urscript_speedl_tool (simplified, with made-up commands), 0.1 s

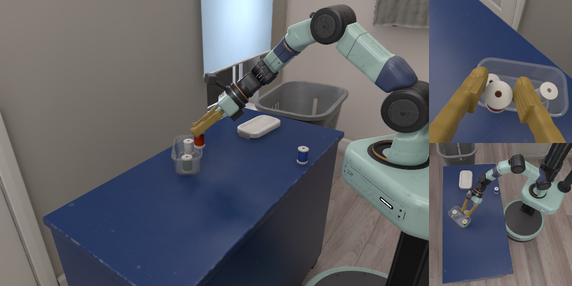R -53 377 820, -77 64 -7, 1 13 99, 29. Camera 502, -1 46 89, 100 3 0

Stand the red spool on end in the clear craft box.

speedl(in_tool([0.066, 0.065, 0.083, 0.00, 0.00, 0.00]), a=5)
rq_move(186)
